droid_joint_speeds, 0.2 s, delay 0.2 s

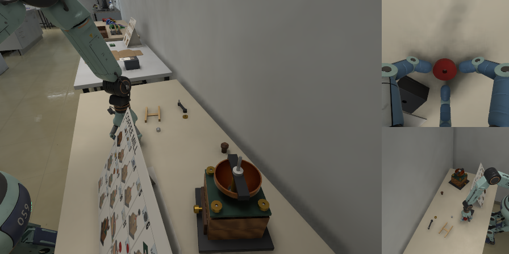R joints -33 44 107 -11 23 39, 375 266 773, 0 0 -100, 100 7 0, 49, tips 0 -32 134, 28 16 134, -28 16 134. Torso joints 277. Base. Camera 378 -449 1303, 30 76 -57, 93 -37 -1

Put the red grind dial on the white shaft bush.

[0.00, 0.03, -0.02, 0.00, -0.01, 0.00, 0.72, 0.000, 0.000, 0.000, 0.000, 0.000, 0.000, 0.000, 0.000, 0.000, 0.000, 0.000, 0.000, 0.00]
